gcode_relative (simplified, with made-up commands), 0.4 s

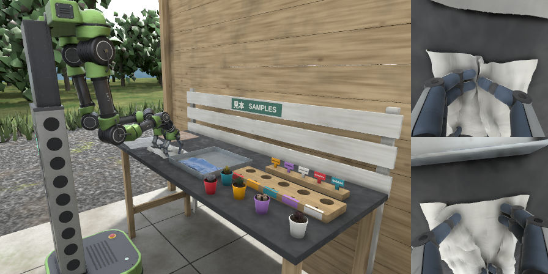R 512 -89 817, -1 0 -100, -100 -1 1, 68, tips 0 -42 146, 12 45 147, -12 41 146. L 509 77 814, -1 0 -100, 100 0 -1, 2, tips 0 6 135, 12 -14 141, -12 -13 141. Base. Camera -247 -1469 1320, 57 78 -25, 81 -59 -1

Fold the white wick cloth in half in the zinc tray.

T1 G91 G1 X0.0 Y0.0 Z0.0 A0.0 B0.0 C0.0 S68.1
T1 M100 (index) 0.0 -1.9 -0.3
T2 G91 G1 X0.0 Y0.2 Z-0.3 A0.0 B0.0 C0.0 S39.2
T2 M100 (thumb) 0.0 27.2 10.8
T2 M100 (index) 0.0 -19.1 6.1
T2 M100 (middle) 0.0 -18.8 6.3
